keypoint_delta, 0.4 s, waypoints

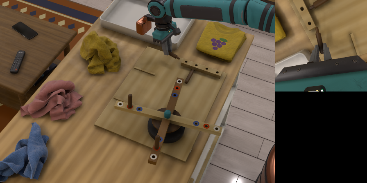R 151 1288 1352, 19 97 -15, -63 0 -78, 15. Camera 1348, 1 76 65, 100 -2 0

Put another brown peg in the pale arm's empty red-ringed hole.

R523407454465506512488506531
